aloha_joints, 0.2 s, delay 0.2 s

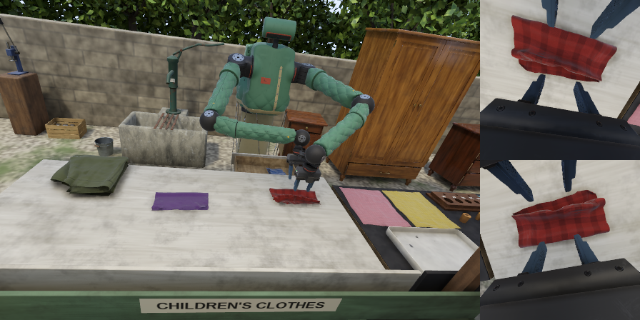R joints 63 21 -79 97 46 -88 73, 792 70 897, 33 0 -94, 0 -100 0, 55. L joints 86 23 -106 74 96 -76 -130, 891 70 896, -13 0 -99, 0 100 0, 56. Torso joints 764. Base. Camera 1838 -406 1565, -86 14 -48, 9 99 12
[1.497, 0.400, -1.846, 1.292, 1.684, -1.329, -2.267, 0.51, 1.099, 0.359, -1.379, 1.696, 0.804, -1.540, 1.272, 0.50, 0.764, 0.000, 0.000, 0.000]

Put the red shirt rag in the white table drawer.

[1.475, 0.398, -1.854, 1.301, 1.632, -1.285, -2.244, 0.51, 1.079, 0.361, -1.390, 1.671, 0.765, -1.503, 1.263, 0.50, 0.764, 0.000, 0.000, 0.000]
